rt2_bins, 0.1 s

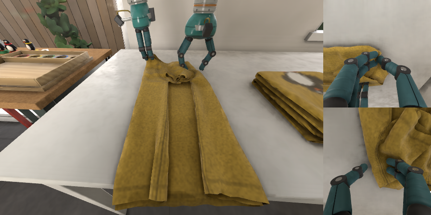R 590 -89 25, -1 -1 -100, -7 100 0, 43, tips 0 -31 146, 12 29 147, -12 29 146. L 630 76 46, 6 -13 -99, 100 0 6, 0, tips 0 7 146, 12 -6 146, -12 -6 146. Base. Head 3 42. Camera 185 4 184, 74 4 -67, 5 -100 0

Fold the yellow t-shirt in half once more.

0 128 130 131 128 128 130 169 128 128 128 128 128 128 128 128 128 128 128 128 128 128 128 255 128 128 128 128 128 128 128 128 128 128 128 128 128 128
